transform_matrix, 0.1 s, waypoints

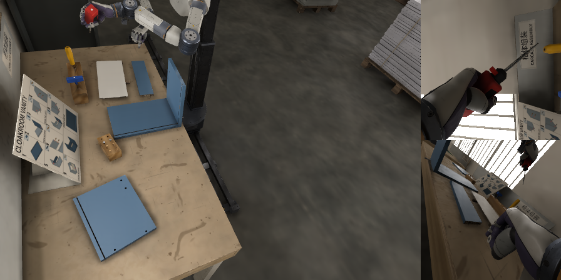R 369 31 914, 32 34 -88, 62 63 47, 0, tips 21 45 81, 17 48 124, 6 44 74, -10 40 66, -22 39 60. L 674 304 1226, 76 52 -39, -65 67 -36, 3, tips 15 -35 122, 20 -60 124, 4 -47 121, -13 -54 122, -28 -58 108. Base. Camera 736 1559 1888, -38 -52 -76, -89 42 16
right matrix: -0.716 0.618 0.325 0.369 0.698 0.630 0.341 0.031 0.006 0.471 -0.882 0.914; gripper: 0.000; thumb: 0.021 0.045 0.081; index: 0.017 0.048 0.124; middle: 0.006 0.044 0.074; ring: -0.010 0.040 0.066; little: -0.022 0.039 0.060
left matrix: -0.071 -0.649 0.757 0.674 -0.528 0.668 0.524 0.304 -0.846 -0.363 -0.390 1.226; gripper: 0.003; thumb: 0.015 -0.035 0.122; index: 0.020 -0.060 0.124; middle: 0.004 -0.047 0.121; ring: -0.013 -0.054 0.122; little: -0.028 -0.058 0.108
base: 0.000 0.000 0.000

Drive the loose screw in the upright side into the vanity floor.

right matrix: -0.715 0.619 0.325 0.368 0.699 0.627 0.344 0.032 0.009 0.474 -0.881 0.914; thumb: 0.022 0.045 0.081; index: 0.017 0.048 0.125
left matrix: -0.072 -0.650 0.757 0.674 -0.532 0.667 0.522 0.307 -0.844 -0.365 -0.394 1.227; gripper: 0.000; thumb: 0.016 -0.060 0.113; index: 0.020 -0.046 0.119; little: -0.027 -0.056 0.108
base: 0.000 0.011 0.051
